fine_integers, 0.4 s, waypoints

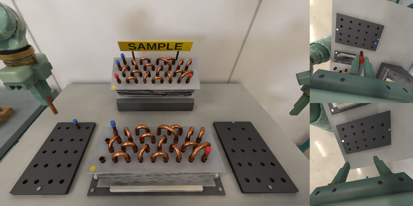R 444 -436 223, -1 0 -100, 100 1 -1, 70. L 502 325 259, 1 0 -100, 100 1 1, 14. Base. Head 0 41. Camera 174 0 525, 76 0 -65, 0 -100 0
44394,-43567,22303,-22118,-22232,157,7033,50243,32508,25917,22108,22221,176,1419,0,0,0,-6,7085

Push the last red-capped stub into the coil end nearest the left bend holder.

44387,-43588,22291,-22118,-22234,149,7033,40566,19092,26529,22142,22278,65,21,1,3,1,1,7086
